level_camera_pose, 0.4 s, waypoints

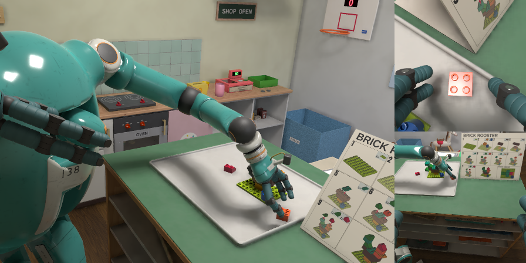R -152 178 424, 69 46 56, 64 -2 -77, 126, tips 0 -75 146, 12 74 147, -12 74 147. L 268 538 845, 55 82 -16, -41 10 -91, 62, tips 0 40 146, 12 -39 147, -12 -39 147. Base. Camera 591, 2 38 93, 100 -6 0
R462544356569546556564498423126t500500500i500500500m500500500 L567635461555582484459510409062t500500500i500500500m500500500 B500500500

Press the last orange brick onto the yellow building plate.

R462545356569546556564497423126 L567640462555582484459510409051t500495500i500505500m500505500
